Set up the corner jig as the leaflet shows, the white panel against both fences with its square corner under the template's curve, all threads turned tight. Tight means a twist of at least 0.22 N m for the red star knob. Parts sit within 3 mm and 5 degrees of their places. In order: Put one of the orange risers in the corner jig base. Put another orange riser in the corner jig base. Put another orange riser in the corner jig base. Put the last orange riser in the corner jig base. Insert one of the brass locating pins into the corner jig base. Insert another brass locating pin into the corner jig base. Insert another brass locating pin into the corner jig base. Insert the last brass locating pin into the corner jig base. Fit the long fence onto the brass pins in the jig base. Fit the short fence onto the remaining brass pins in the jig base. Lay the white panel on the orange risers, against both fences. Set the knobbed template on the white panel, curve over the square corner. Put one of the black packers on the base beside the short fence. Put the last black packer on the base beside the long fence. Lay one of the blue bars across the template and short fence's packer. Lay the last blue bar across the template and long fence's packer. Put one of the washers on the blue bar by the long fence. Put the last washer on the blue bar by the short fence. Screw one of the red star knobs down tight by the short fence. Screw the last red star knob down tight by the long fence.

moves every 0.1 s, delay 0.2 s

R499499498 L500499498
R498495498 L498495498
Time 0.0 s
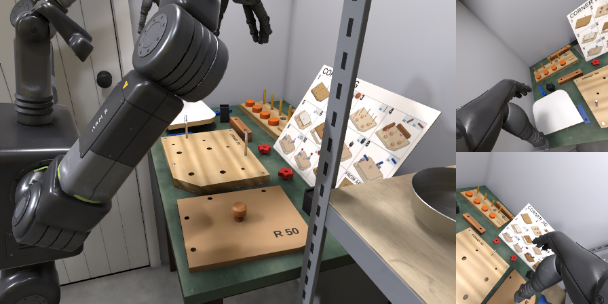C528 R502530434500600500587500549096t515488623i521606624m504606625r487607622l472604602e482523354 L444536521500600500413500451096t515512623i521394624m504394625r487393622l472396602e356529505

R497486497501500499500e503496504 L497486497501500499500e496486494
R496477496e504491506 L496476496e494475491
R497473496e501485507 L497472496e496470491
R500476498e499484507 L499476498e500472494
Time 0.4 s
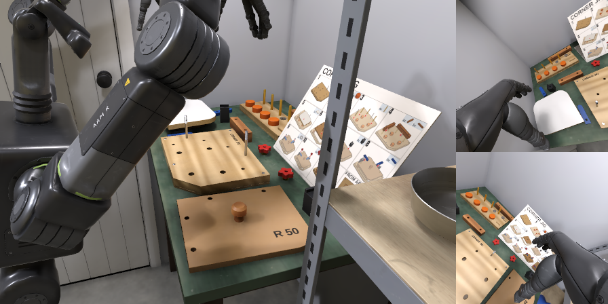C528 R502526434501600501587499549096t515488623i521606624m504606625r487607622l472604602e482522355 L444532521501600500413501451096t515512623i521394624m504394625r487393622l472396602e356526504

R502480500e499485506 L502479500e500474495
R503487501499500501500e501488504 L504486501e500477498
R504495501e504493502 L504494501499500501500e499484500
R503500500 L502499500
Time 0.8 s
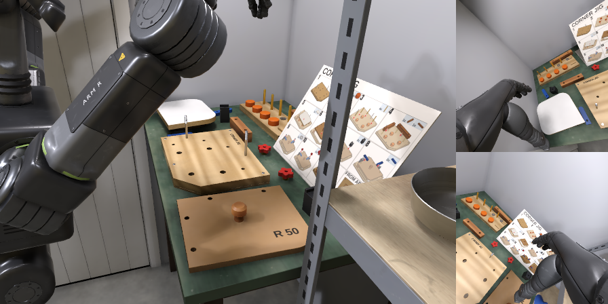C528 R501516433500600501587499549096t515488623i521606624m504606625r487607622l472604602e482515357 L443522521501600501413501451096t515512623i521394624m504394625r487393622l472396602e355514500

hold
hold
L499497498
hold
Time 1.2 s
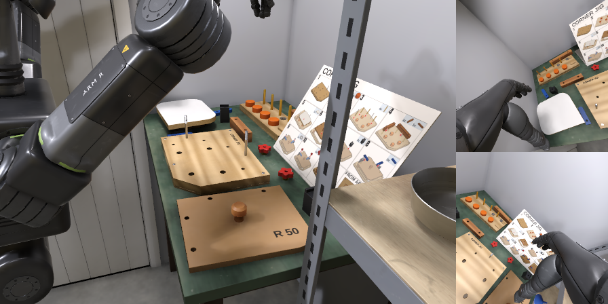C528 R503516434500600500587500549096t515488623i521606624m504606625r487607622l472604602e483514358 L444522521500600499413499451096t515512623i521394624m504394625r487393622l472396602e355510501

B501493500
B502480499
B503470499
B503471499
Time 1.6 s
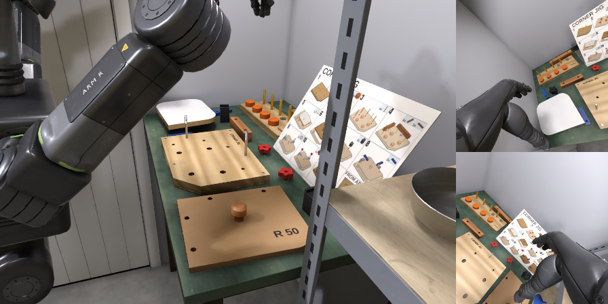C528 R503516434500600499587500549096t515488623i521606624m504606625r487607622l472604602e484514357 L444522521500600499413500451096t515512623i521394624m504394625r487393622l472396602e355510500

B502482500
hold
hold
hold
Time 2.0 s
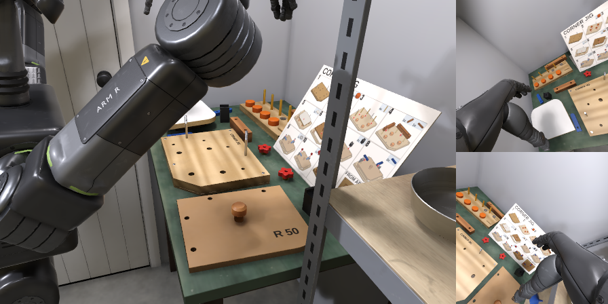C528 R512516421499600501587500548096t515488623i521606624m504606625r487607622l472604602e490514347 L454521508499600501413500452096t515512623i521394624m504394625r487393622l472396602e362510490

hold
hold
hold
hold
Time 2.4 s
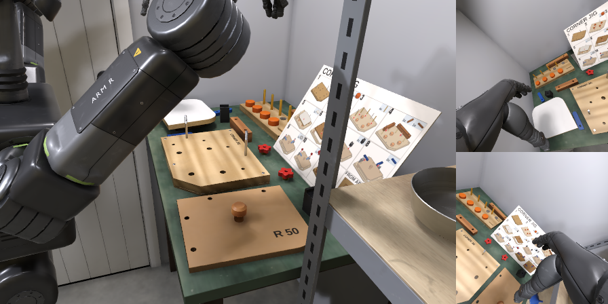C528 R509516425500600500587500549096t515488623i521606624m504606625r487607622l472604602e490514348 L450522512500600499413500451096t515512623i521394624m504394625r487393622l472396602e361510491

hold
hold
hold
hold
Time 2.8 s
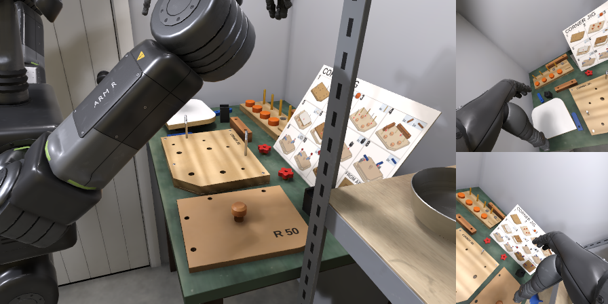C528 R510516424500600500587500549096t515488623i521606624m504606625r487607622l472604602e490514348 L451522511500600500413500451096t515512623i521394624m504394625r487393622l472396602e362510491

L499498498
L495498499500499500500
L490498502500498499500
L485498504499497499500
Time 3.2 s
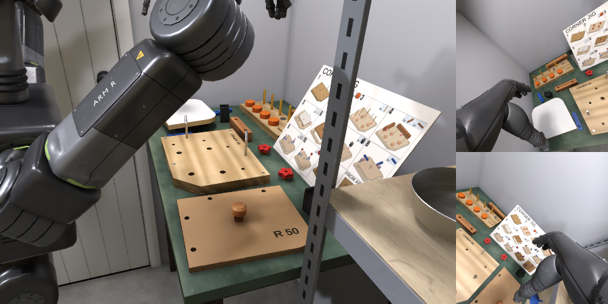C528 R510516424500600500587500549096t515488623i521606624m504606625r487607622l472604602e490514348 L451522511500600500413500451096t515512623i521394624m504394625r487393622l472396602e362510491

L481498505499496498500e485504499
L478499506498496498500e481505498
L474500507498496498500e479508500
L471501507498495498500e477511501
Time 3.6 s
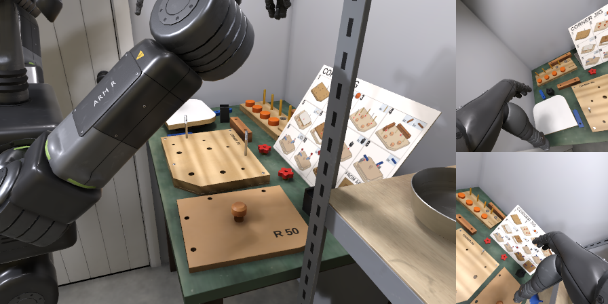C528 R509516424500600500587500549096t515488623i521606624m504606625r487607622l472604602e490514348 L444522514502600498415501447096t515512623i521394624m504394625r487393622l472396602e357512491

L469503507497494497500e475514501
L467506507496494497500e473517501
L468509506495495497500e474520502
L468512505494496496500e474523503
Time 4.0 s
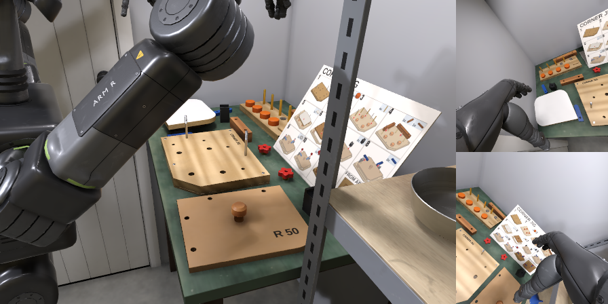C528 R509516424500600500587500549096t515488623i521606624m504606625r487607622l472604602e490514348 L432523518507600494420502440096t515512623i521394624m504394625r487393622l472396602e346517491

L470515503494496496500e475527504
L473517501493497496500e478529505
L478520499493499497500e482531506
L483522496493501497500e485533508
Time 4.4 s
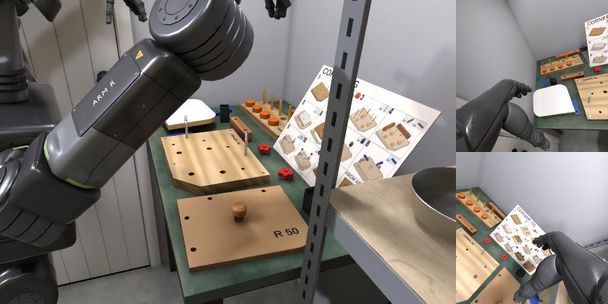C528 R509516424500600500587500549096t515488623i521606624m504606625r487607622l472604602e490514348 L419529520513598486424501435096t515512623i521394624m504394625r487393622l472396602e335527493

L489522493493502497500e489534509
L494523489493503497500e494535511
L499522486493505497500e499535512
L504520483494507498500e504533513
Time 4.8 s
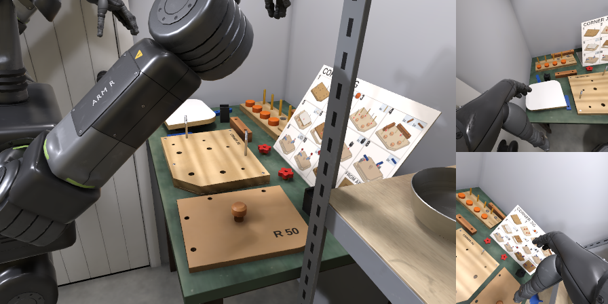C528 R509516424500600500587500549096t515488623i521606624m504606625r487607622l472604602e490514348 L412539518518595475423498436096t515512623i521394624m504394625r487393622l472396602e328542496

L509519480496508499500e509530514
L513516477497509499500e513528515
L515513474499510499500e518525516
L517509472500511499500e522520517
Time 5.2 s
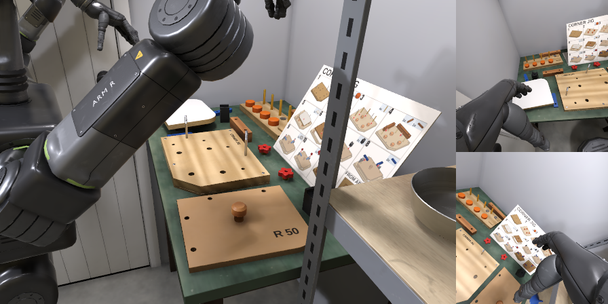C528 R509516424500600500587500549096t515488623i521606624m504606625r487607622l472604602e490514348 L415548510519592465417496445096t515512623i521394624m504394625r487393622l472396602e330556502

L518507470502511500500e525516516
Re499499500 L517504469503511501500e526510514
L516502468505511501500e527505513
L515500466507512501500e529500513
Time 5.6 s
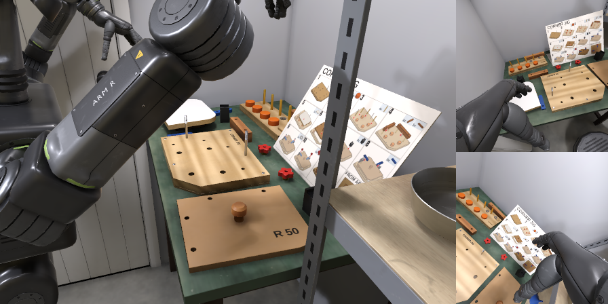C528 R509516424500600500587500549096t515488623i521606624m504606625r487607622l472604602e490514348 L421553499514592464409497459096t515512623i521394624m504394625r487393622l472396602e339565509

L514500467507511501500e527497511
L511499470508509501500e524493508
L509498472509508502500e523489507
L507498473509508502500e521486505
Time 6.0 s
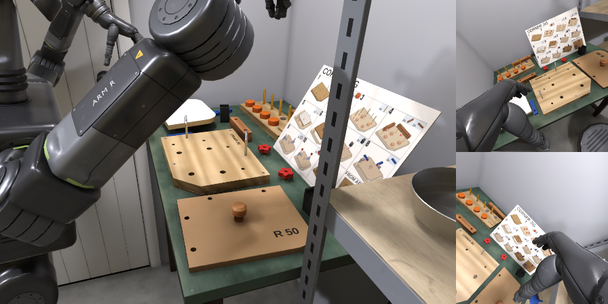C528 R510516424500600500587500549096t515488623i521606624m504606625r487607622l472604602e490514348 L427554485507596472403499474096t515512623i521394624m504394625r487393622l472396602e351566514

L505499475509507501500e519488504
L504499478509506501500e518488503
Re499499500 L503499482508505501500e514487501
L502499484508504501500e510486499
